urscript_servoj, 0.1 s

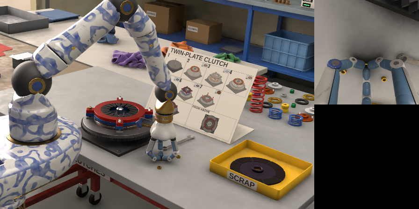R joints 20 47 -4 110 8 23 -17, 454 -173 2, -1 0 -100, 97 -23 0, 8, tips 0 -13 131, 10 5 132, -10 6 132. Torso joints 594. Base. Camera -734 -1134 822, 71 60 -37, 66 -75 6
servoj([0.3517, 0.8222, -0.0738, 1.9203, 0.1315, 0.4080, -0.2954])
rq_move(241)
set_thumb([0.000, -0.013, 0.131])
set_index([0.010, 0.005, 0.132])
set_middle([-0.010, 0.006, 0.132])
set_torso([0.594])
set_base([0.000, 0.000, 0.0000])

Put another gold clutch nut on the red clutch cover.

servoj([0.3497, 0.7991, -0.0770, 1.9288, 0.1293, 0.4230, -0.2940])
rq_move(255)
set_thumb([0.000, -0.007, 0.128])
set_index([0.002, 0.001, 0.127])
set_middle([-0.003, 0.002, 0.127])
set_base([0.000, 0.000, -0.0001])
